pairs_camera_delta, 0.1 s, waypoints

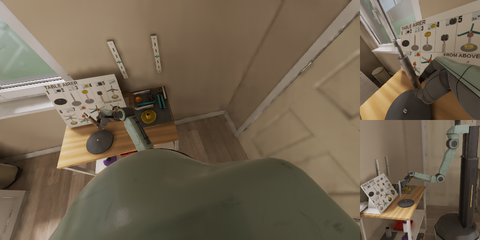R -510 31 797, -65 68 34, -50 -72 48, 5, tips 20 39 148, 22 72 150, 8 54 76, -14 51 67. Base. Camera 797, 0 -52 -86

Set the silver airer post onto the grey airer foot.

position x=-5 y=+3 z=+0 rotation rx=-0.1 ry=-0.2 rz=+0.2 grip=-5 thumb thumb_x=+8 thumb_y=+38 thumb_z=-17 index index_x=+6 index_y=-38 index_z=-19 middle middle_x=+0 middle_y=+0 middle_z=+0 ring ring_x=+0 ring_y=+0 ring_z=+0
